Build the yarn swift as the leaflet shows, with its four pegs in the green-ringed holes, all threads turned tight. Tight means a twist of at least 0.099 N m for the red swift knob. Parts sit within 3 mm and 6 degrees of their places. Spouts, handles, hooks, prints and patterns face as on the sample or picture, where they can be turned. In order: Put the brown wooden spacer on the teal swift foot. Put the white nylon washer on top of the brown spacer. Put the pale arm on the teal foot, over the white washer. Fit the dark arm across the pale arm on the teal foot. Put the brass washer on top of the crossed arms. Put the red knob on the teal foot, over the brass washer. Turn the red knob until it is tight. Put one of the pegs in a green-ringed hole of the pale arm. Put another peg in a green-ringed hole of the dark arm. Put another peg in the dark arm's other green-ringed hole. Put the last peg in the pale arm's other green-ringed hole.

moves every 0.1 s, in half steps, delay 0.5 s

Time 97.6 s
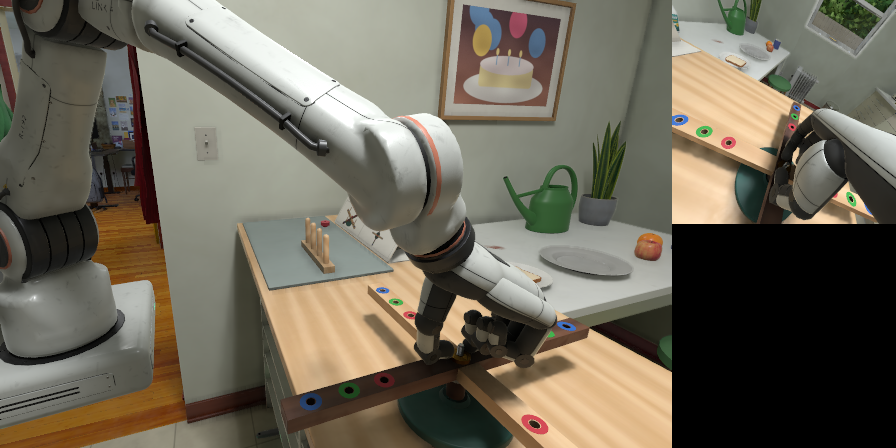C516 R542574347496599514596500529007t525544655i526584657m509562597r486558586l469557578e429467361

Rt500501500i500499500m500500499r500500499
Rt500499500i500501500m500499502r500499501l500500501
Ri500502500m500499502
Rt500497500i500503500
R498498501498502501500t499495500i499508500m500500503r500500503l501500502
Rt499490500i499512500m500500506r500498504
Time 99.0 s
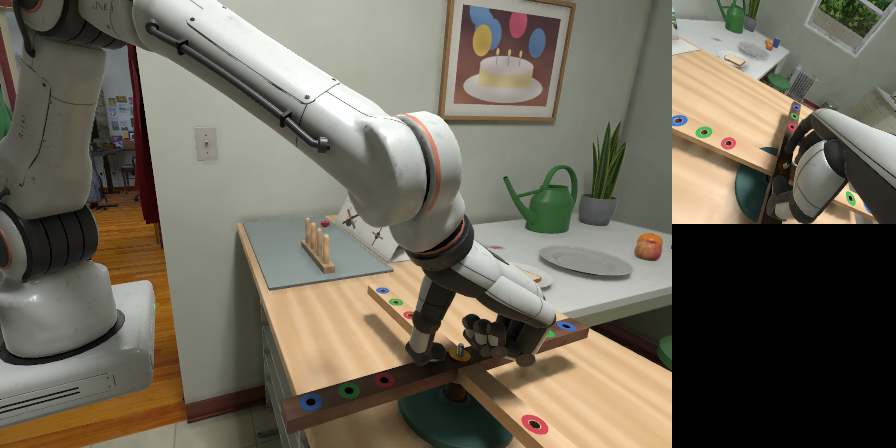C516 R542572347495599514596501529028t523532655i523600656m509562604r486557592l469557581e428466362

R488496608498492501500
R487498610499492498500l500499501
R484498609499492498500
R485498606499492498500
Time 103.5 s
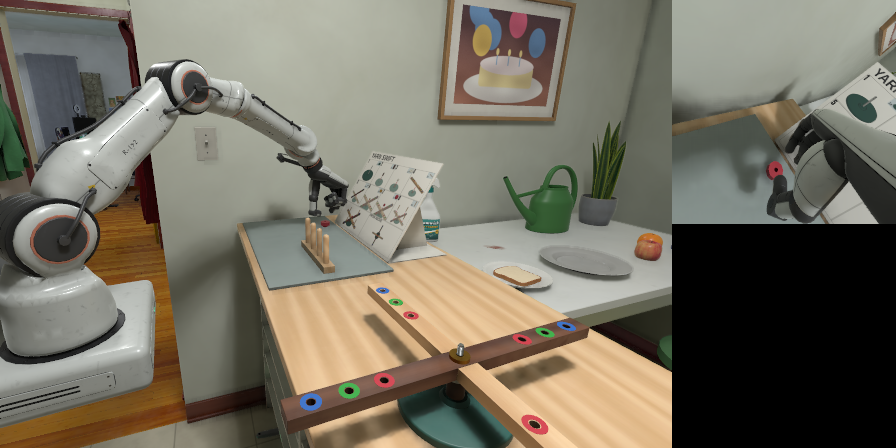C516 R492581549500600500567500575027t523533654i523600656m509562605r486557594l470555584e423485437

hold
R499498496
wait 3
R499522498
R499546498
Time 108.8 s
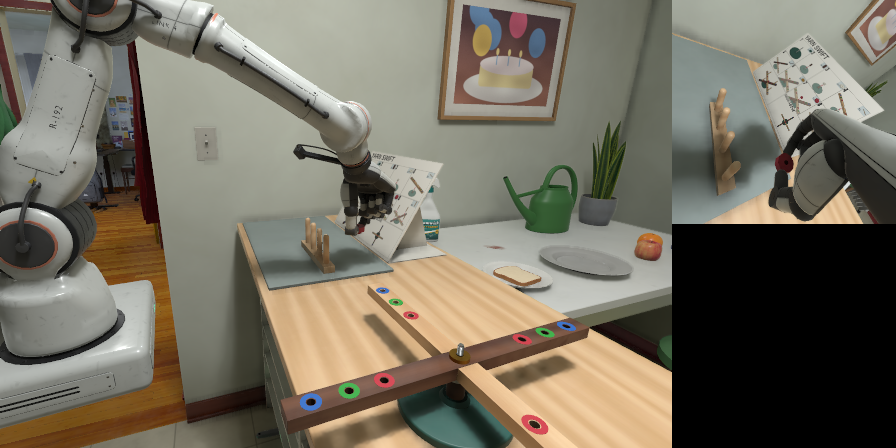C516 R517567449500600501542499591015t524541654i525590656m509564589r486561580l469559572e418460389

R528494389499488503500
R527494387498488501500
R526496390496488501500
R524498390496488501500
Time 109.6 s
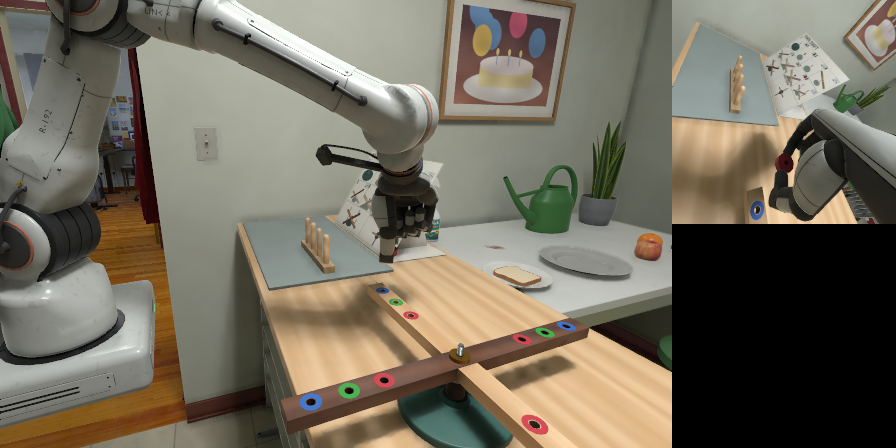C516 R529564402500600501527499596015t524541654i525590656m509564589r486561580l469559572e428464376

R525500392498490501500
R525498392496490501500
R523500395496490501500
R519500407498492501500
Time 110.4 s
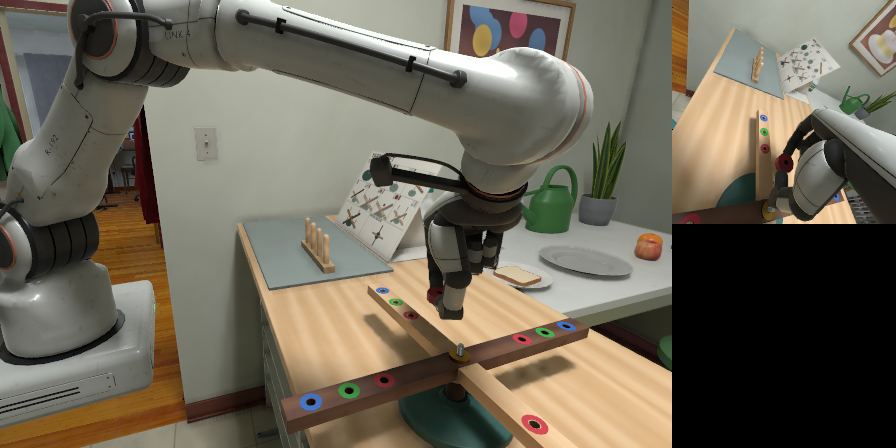C516 R540563355500600501511499599015t524541654i525590656m509564589r486561580l469559572e446481357

R498496501
hold
hold
hold
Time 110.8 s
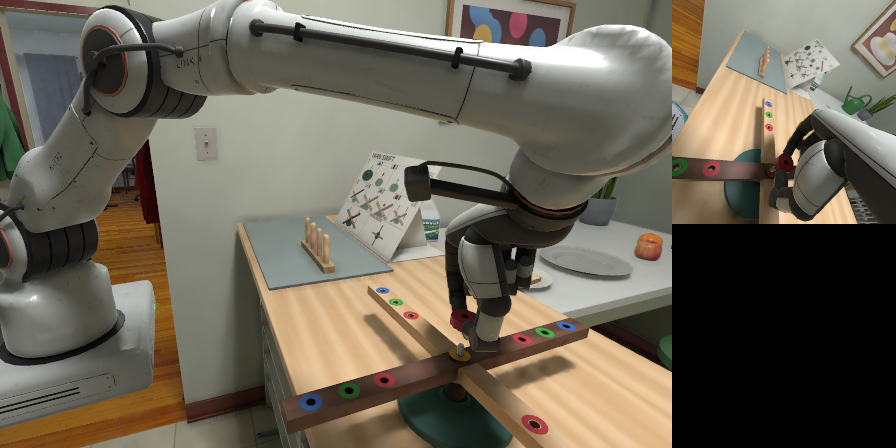C516 R542563345500600501509499600015t524541654i525590656m509564589r486561580l469559572e451487352

hold
R496498501
R495498504
hold
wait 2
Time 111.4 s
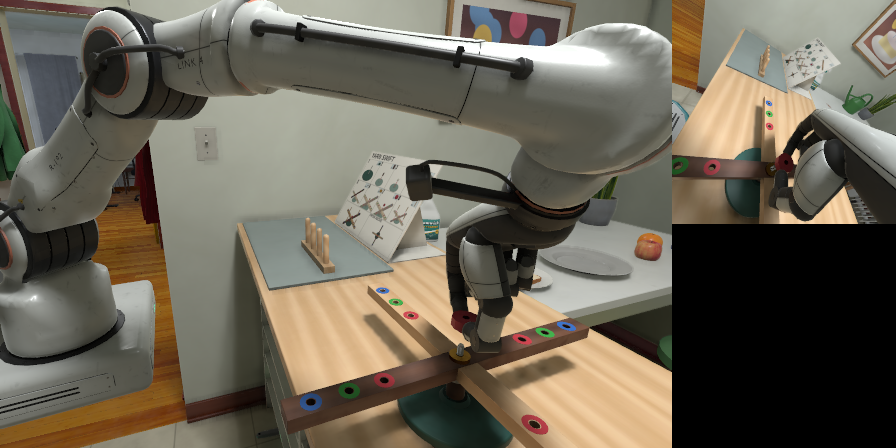C516 R542563345500600500509500600015t524541654i525590656m509564589r486561580l469559572e451487352

hold
hold
hold
R497512503506500500500
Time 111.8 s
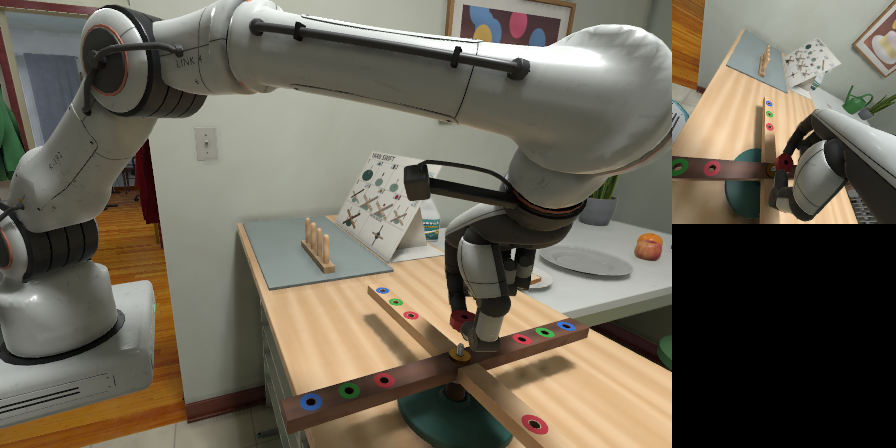C516 R542563346500600500509500600015t524541654i525590656m509564589r486561580l469559572e450487352

R498526505508500499500t502507498i501494499
R497528503506500500500
R497520503
R496518501
R498516501
R497514499
hold
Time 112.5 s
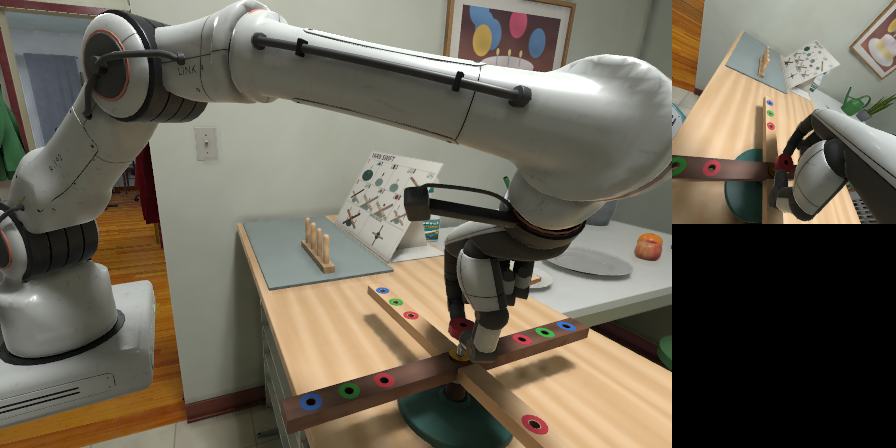C516 R542567346499600505508495600015t525541654i525590657m509564589r486561580l469559572e451489351

hold
hold
hold
hold
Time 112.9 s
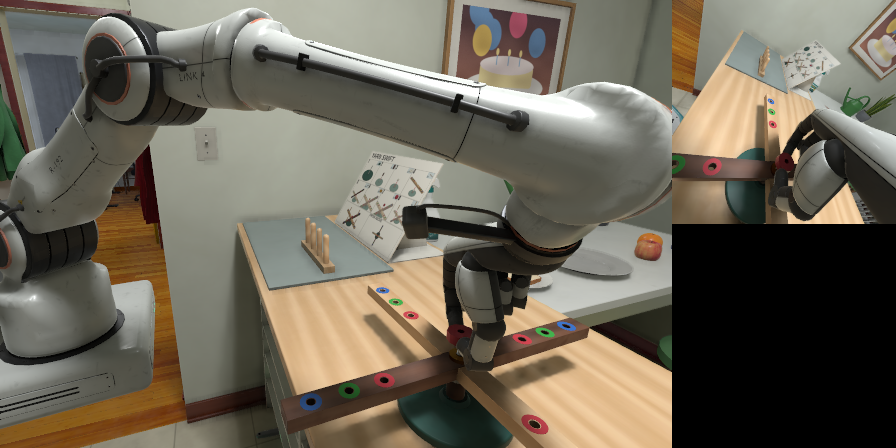C516 R542569347500600505509495599014t525542653i525590657m509564589r486561580l469559572e452489351

R498498501
R498484501
R498476501
R497470499
R496480499
R496492501
hold
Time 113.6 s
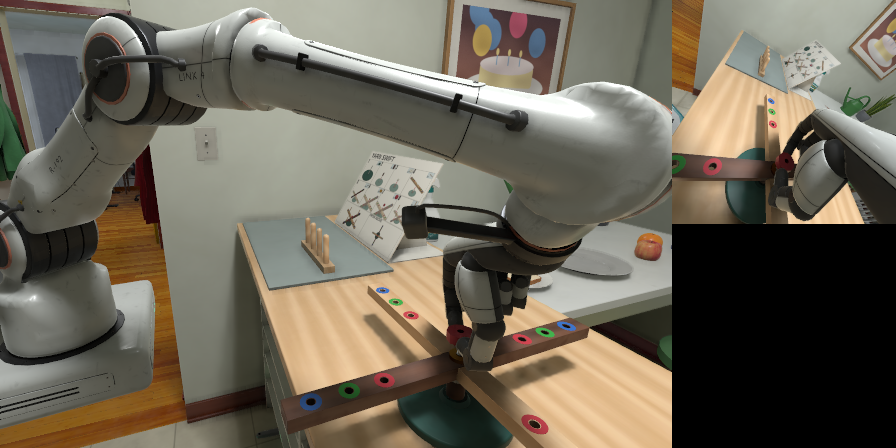C516 R542569347500600505509495600014t525542654i525591657m509564589r486561580l469559572e451489351

hold
R498496501
hold
hold
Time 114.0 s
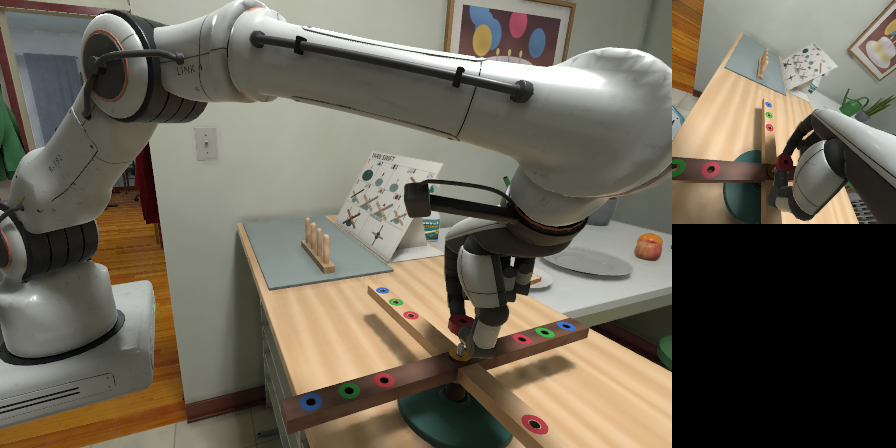C516 R542565346500600505509495600014t525542654i525590657m509564589r486561580l469559572e451488351

hold
Rt501505499i501493497
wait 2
R498508501505500496500
R498516501509500495500
R498520501508500497500
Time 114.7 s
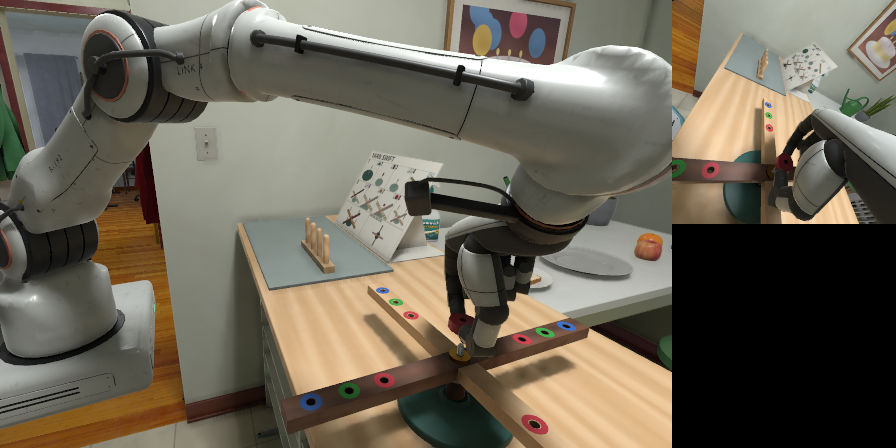C516 R542565346499600505509495600014t525542654i525590657m509564589r486561580l469559572e451488351

R499518503
R498518501
R498516501
R496516501
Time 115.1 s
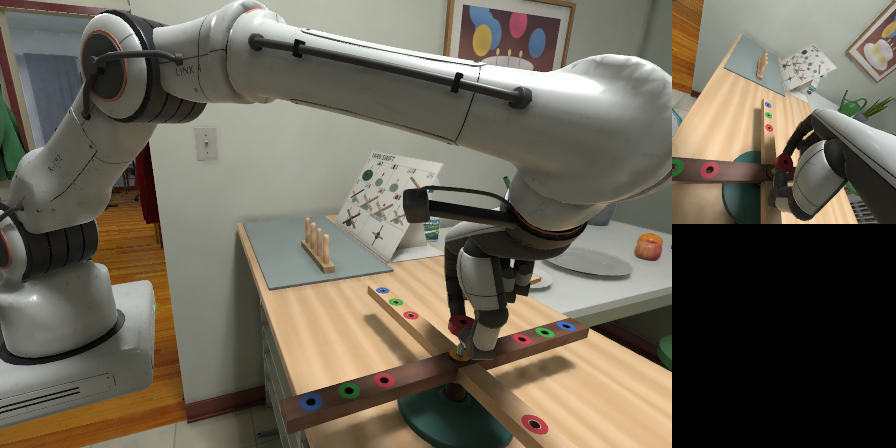C516 R542567346501600508509492599015t525541655i525590657m509564589r486561580l469559572e451489350

hold
hold
hold
hold
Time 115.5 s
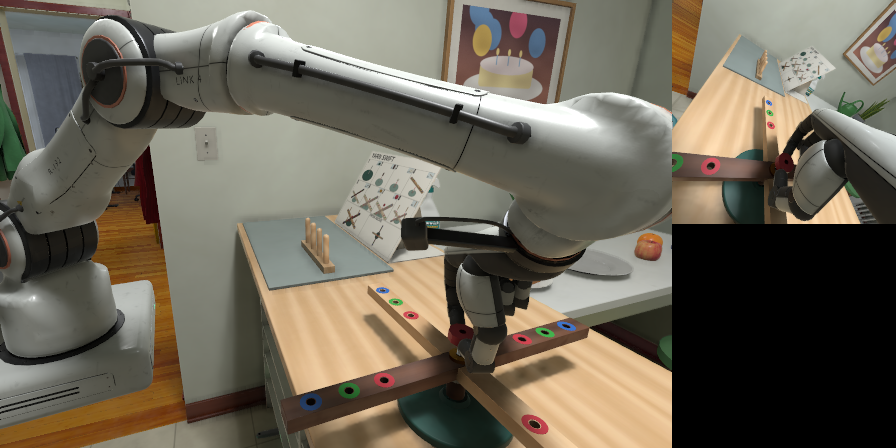C516 R543569347502599510509490599014t525542653i525590656m509564589r486561580l469559572e452490349

hold
R497498499
R497486499
R498476501
R499470503
R496478501
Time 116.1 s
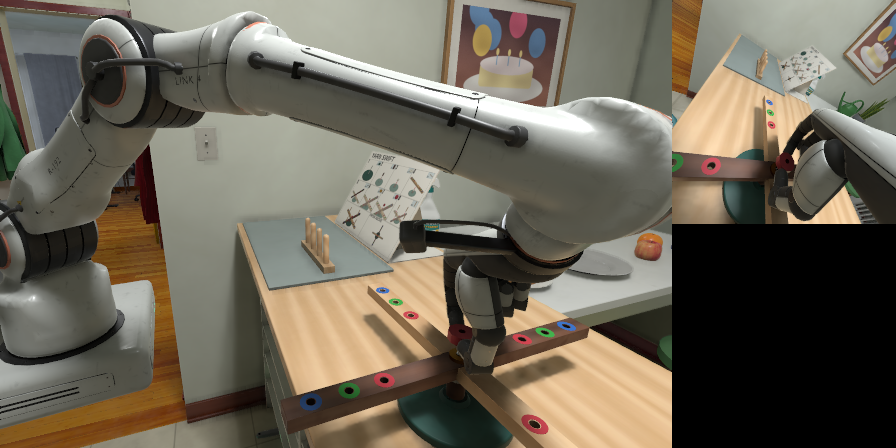C516 R542570347502600510509490599014t525542653i525590656m509564589r486561580l469559572e451490349

R496492501t500506498
hold
hold
hold
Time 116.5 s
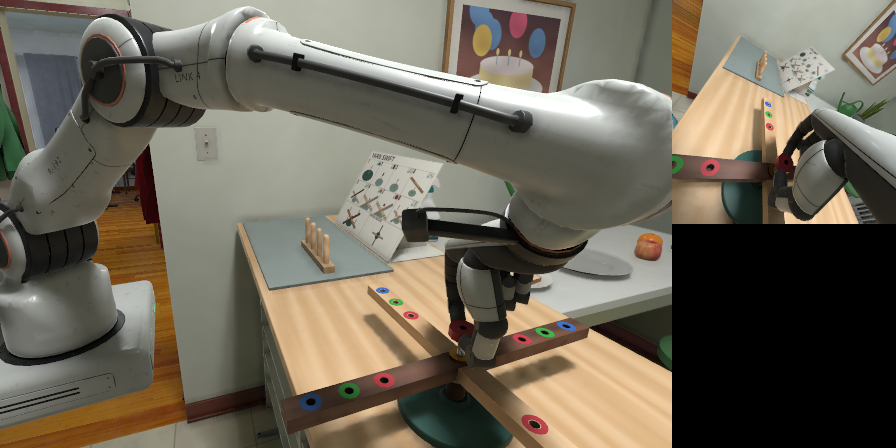C516 R543566347502600510508490599015t525541655i525590656m509564589r486561580l469559572e451489350

hold
hold
R496508499
R496518499
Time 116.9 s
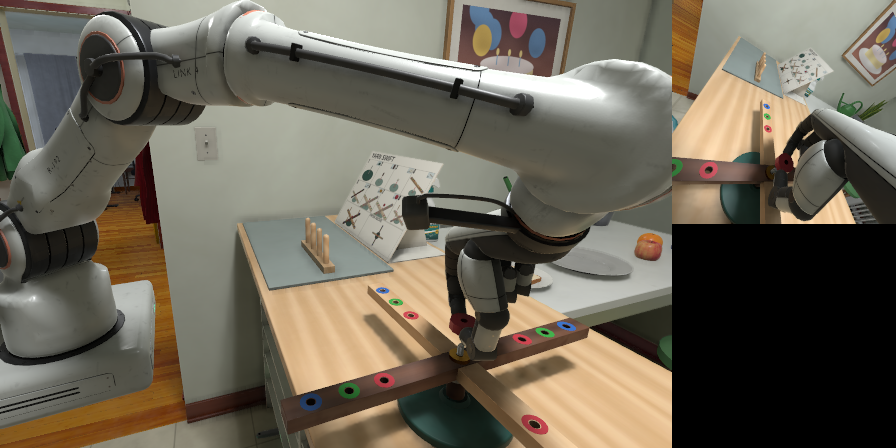C516 R543565347502600510508490599015t525541655i525590656m509564589r486561580l469559572e451489350

R496520499
R498516501497500499500
R498514501
R499512503
R498508501
hold
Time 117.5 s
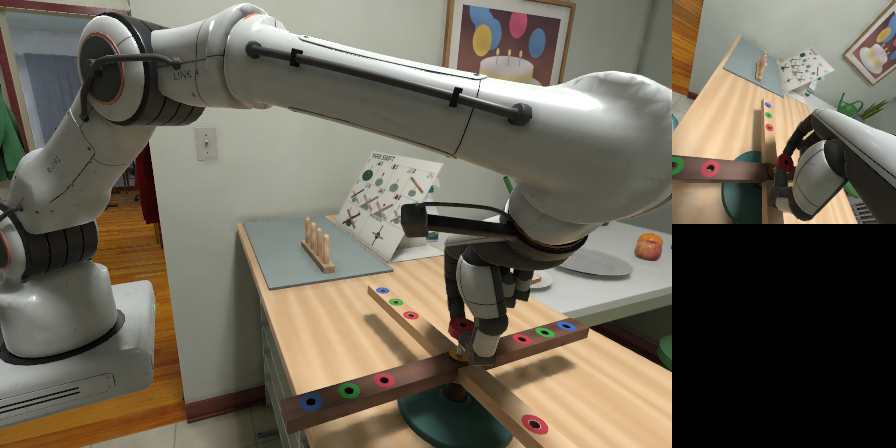C516 R542568346501600510508490599015t525541655i525590656m509564589r486561580l469559572e451490349

hold
hold
hold
hold
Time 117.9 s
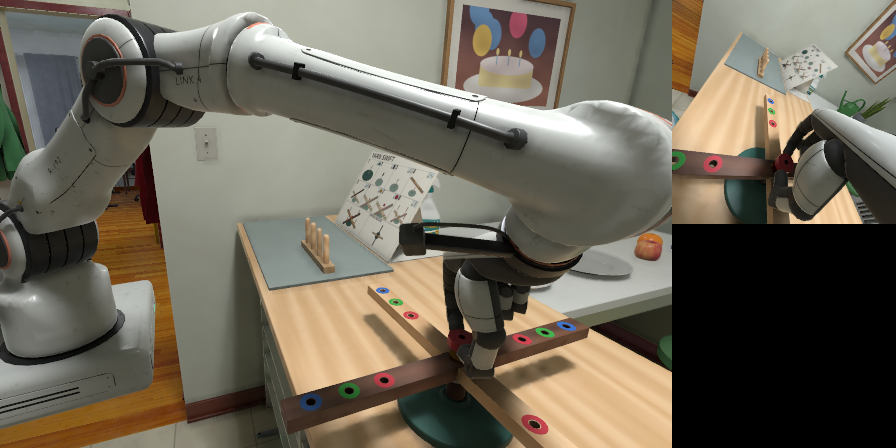C516 R542571346502600509508491599014t525541654i525590656m509564589r486561580l469559572e452490350

R496498499500532500500
R497498499501566502500
R497498499503582501500
R497498497502584499500
R495498498499588498500
R496498499499586498500
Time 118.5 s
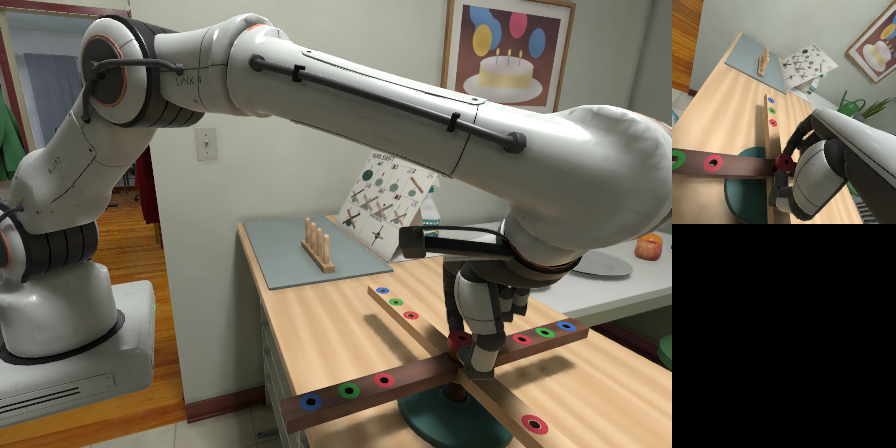C516 R542571346502600508517491598014t525541654i525590656m509564589r486561580l469559572e449487350

R496498499499588498500
R495498498499574498500
R496498499497556499500
R497500499497540499500
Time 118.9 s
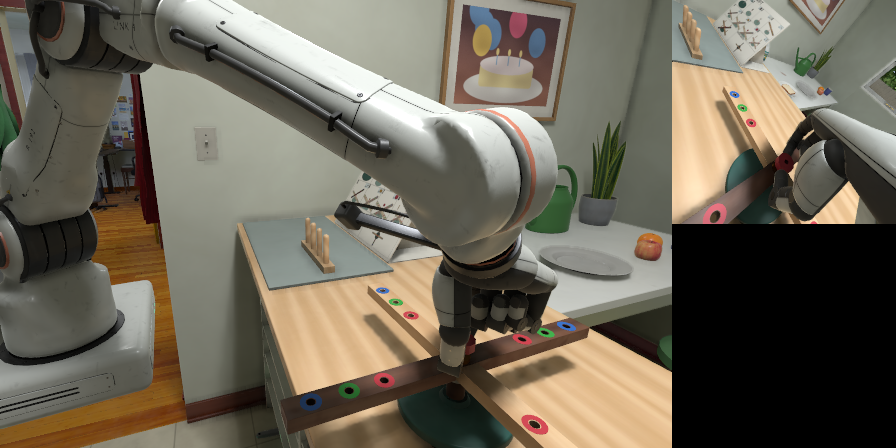C516 R542571346504600507572492569014t524541654i525590656m509564589r486561580l469559572e434471357

R496500499498538501500
R496500499498536501500
R496500499498534501500
R496500499500530500500
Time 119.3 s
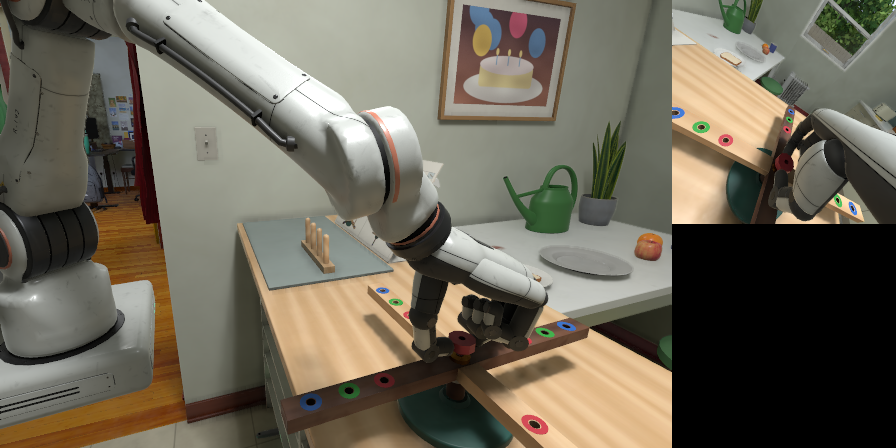C516 R542571345506600505597493521014t524541654i525590657m509564589r486561580l469559572e422463365

R496500499500526500500
R496500499498524501500
R496500499498522501500
R496500499500522500500
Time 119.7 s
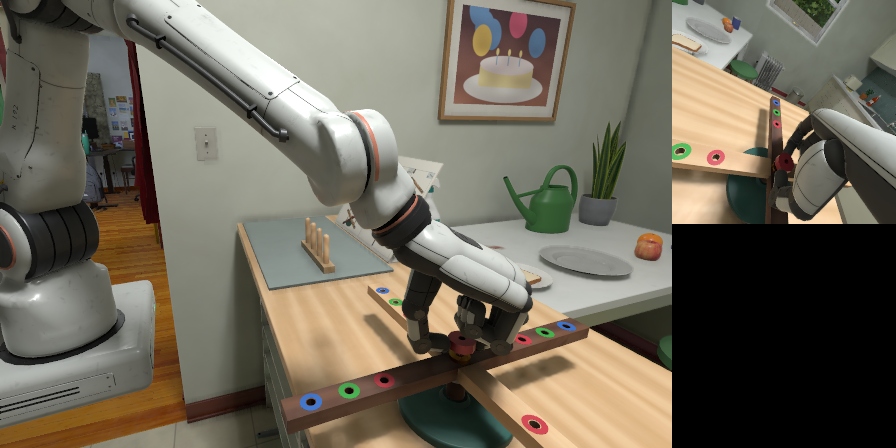C516 R542571345507600503600493494014t525542654i525590656m509564589r486561580l469559572e418460369

R496500499500524500500
R496500499498524501500
R496500499498524501500
R496500499500526500500
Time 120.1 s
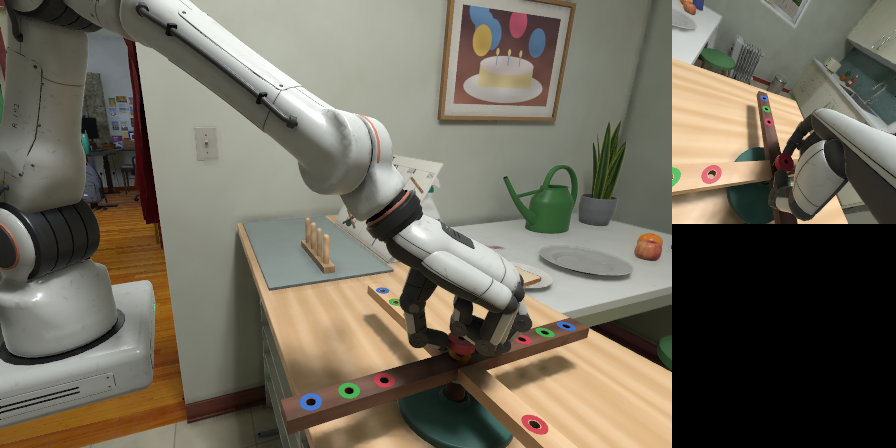C516 R541571345507600501597493475014t525542654i525590656m509564589r486561580l469559572e416460372

R496500499500532500500
R496500499500538500500
R496500499500540500500
R496500499498540501500
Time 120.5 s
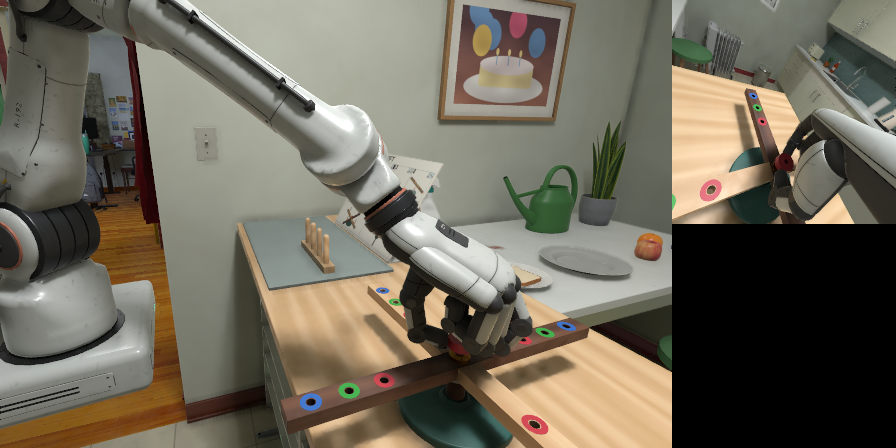C516 R541571345507600500591493459014t525542654i525590656m509564589r486561580l469559572e416459373

R496500499499544503500
R496500499501562502500
R496500499501576502500
R496500501500584500500
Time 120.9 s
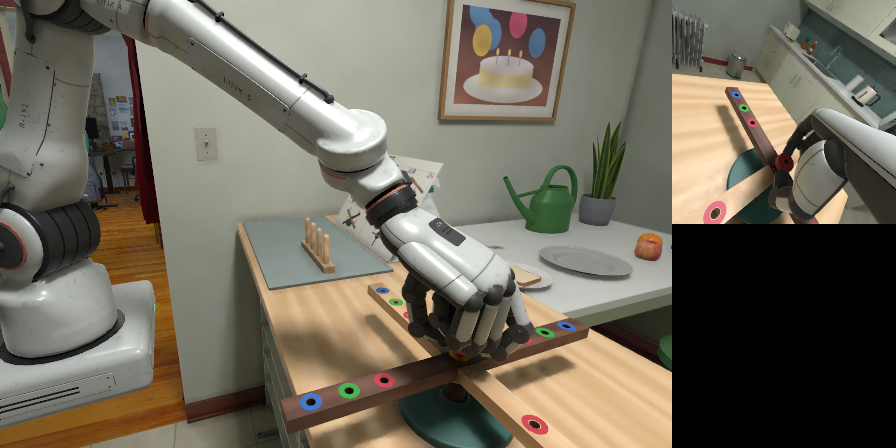C516 R541571345507600499577494436014t525542654i525590656m509564589r486561580l469559572e418460375

R496500501501586502500
R497500503501586502500
R497502503501586502500
R497500503503582503500
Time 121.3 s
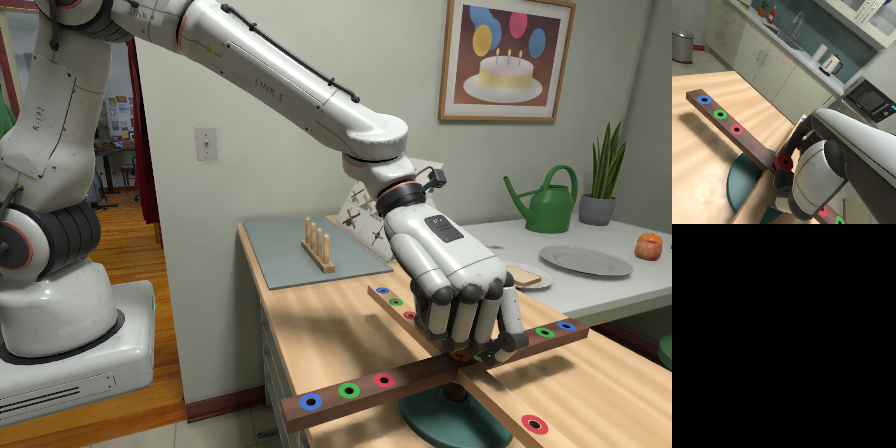C516 R541571345506600496541494409015t525541654i525589656m509564589r486561580l469559572e426463378

R497500503503578503500
R499502503503572501500
R499500503503568501500
R496500501503546501500
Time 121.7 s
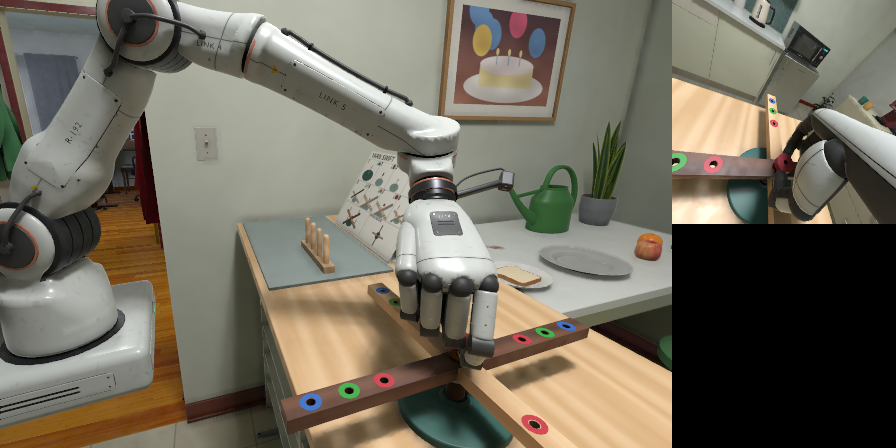C516 R540571345503600493477494403015t525540655i525589656m509564589r486561580l469559572e443474381

R498502501503518501500
R496500501503504501500
hold
hold
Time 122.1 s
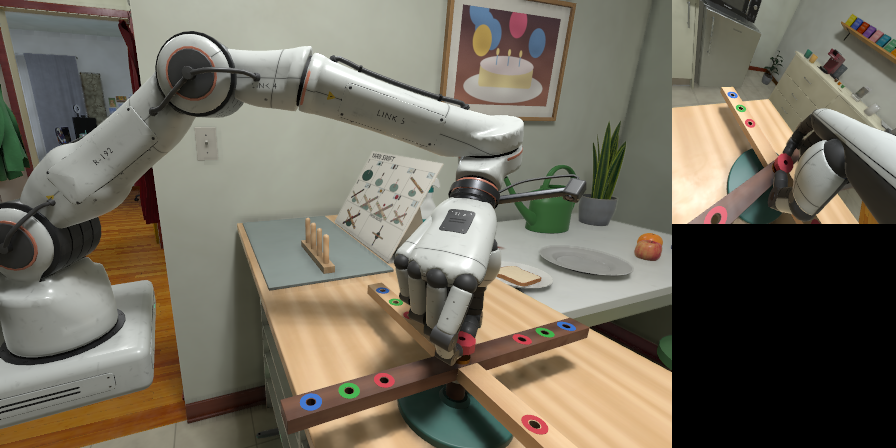C516 R540571346499600493429494430015t525540655i525588656m509564589r486561580l469559572e459491378

hold
hold
hold
R498500501t500504499i500498499
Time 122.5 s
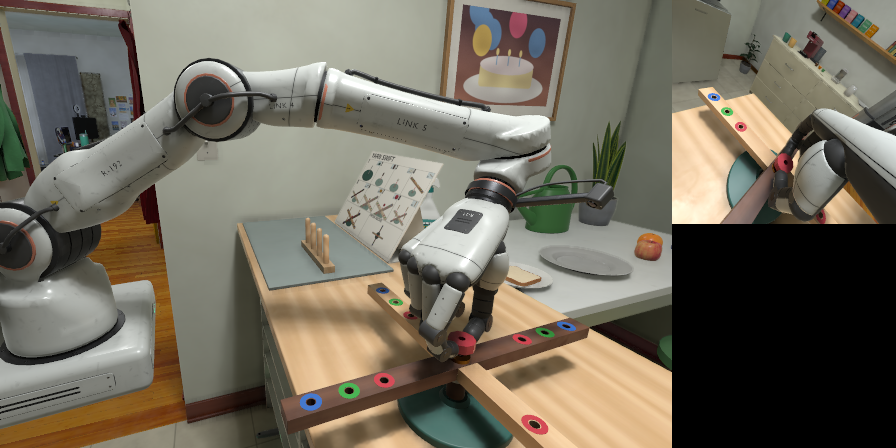C516 R540571346498600494423494437015t525540655i525588656m509564589r486561580l469559572e462494377

R500498500t499500500i500499500
R501496502t500499500i500501500
R501496502502492499500t500498500i500501500
R500498500503468501500t500498500i500502500
R497496499504442501500t500497500i500502500
R496496499504430501500t500495500i499507500m500498506r500497504l501498504
R497496497504424501500t500497500i499508499m500499508r500496505l500498504
